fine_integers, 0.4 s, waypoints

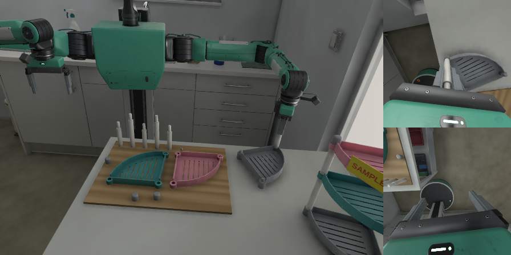R 435 -249 234, 0 0 -100, 0 -100 0, 110. L 521 621 114, 0 0 -100, 89 -46 0, 17. Base. Camera 1355 166 631, -85 10 -52, 9 100 5
43489,-24944,23443,31402,-4,-54,11000,52129,62138,11385,26866,16267,4,1695,0,0,0

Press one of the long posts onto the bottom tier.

43352,-25019,23497,31424,-5,-33,11000,52089,62102,11833,26842,16247,64,22,6,4,3
